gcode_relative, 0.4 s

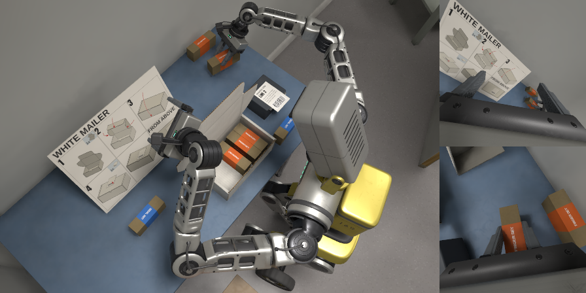R 555 -335 86, 27 44 -86, 87 -49 2, 38. L 509 119 371, 79 -34 -51, -5 -87 49, 110. Base. Camera 198 462 1217, 16 -38 -91, -89 -45 3

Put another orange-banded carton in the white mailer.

T1 G91 G1 X-65.8 Y19.4 Z50.5 A-8.7 B2.0 C-21.1 S0.0
